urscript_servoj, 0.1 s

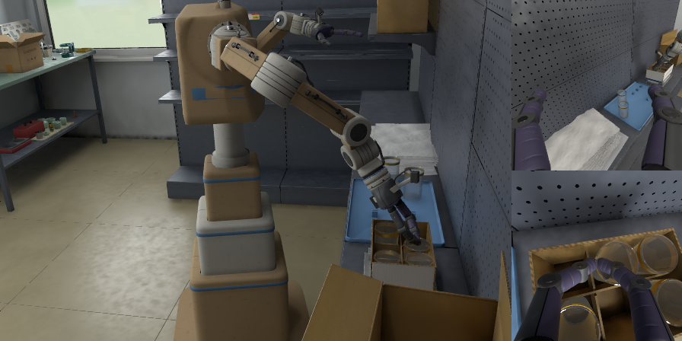R joints 87 75 -123 93 -29 -34 -143, 419 -613 102, 48 -40 -78, -49 -86 14, 0, tips 0 -7 145, 0 6 146. L joints 19 52 9 127 -55 9 160, 420 204 425, 54 -83 -13, -84 -53 -11, 126, tips 0 75 146, 0 -74 147. Torso joints 538. Base. Camera 30 -1646 723, 3 92 -38, 100 -5 -5
servoj([1.5117, 1.3075, -2.1484, 1.6194, -0.5058, -0.5944, -2.5042]) # right
rq_move(255) # right
set_thumb([0.000, -0.007, 0.145]) # right
set_index([0.000, 0.006, 0.146]) # right
servoj([0.3389, 0.9035, 0.1556, 2.2239, -0.9666, 0.1612, 2.8002]) # left
rq_move(0) # left
set_thumb([0.000, 0.075, 0.146]) # left
set_index([0.000, -0.074, 0.147]) # left
set_torso([0.538])
set_base([0.000, 0.000, 0.0000])

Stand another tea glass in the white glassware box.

servoj([1.5087, 1.3058, -2.1488, 1.6165, -0.5021, -0.5928, -2.5057]) # right
set_thumb([0.000, -0.005, 0.144]) # right
set_index([0.000, 0.002, 0.144]) # right
servoj([0.3389, 0.9027, 0.1544, 2.2227, -0.9664, 0.1609, 2.7990]) # left
